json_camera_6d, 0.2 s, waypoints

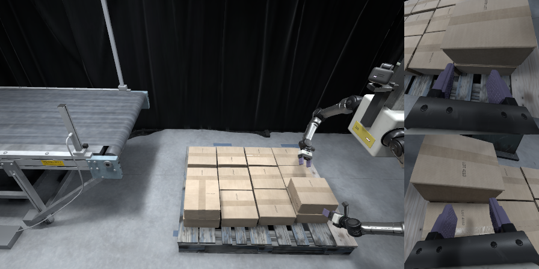R 796 231 1728, -19 90 -40, -92 -30 -26, 60. L 792 491 1390, -23 -11 97, 92 30 26, 60. Base. Camera 1621, 2 -80 -60
{"right": {"position": [0.796, 0.231, 1.728], "rotation": [0.350, -0.317, -0.881, -0.918, -0.302, -0.256], "gripper": 0.060}, "left": {"position": [0.792, 0.491, 1.390], "rotation": [0.314, -0.949, -0.037, 0.921, 0.295, 0.256], "gripper": 0.060}, "base": [0.000, 0.000, 0.000]}

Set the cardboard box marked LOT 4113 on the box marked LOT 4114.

{"right": {"position": [0.798, 0.273, 1.758], "rotation": [0.303, -0.312, -0.901, -0.930, -0.302, -0.208], "gripper": 0.060}, "left": {"position": [0.790, 0.524, 1.430], "rotation": [0.298, -0.953, -0.053, 0.937, 0.281, 0.206], "gripper": 0.060}, "base": [0.000, 0.000, 0.000]}
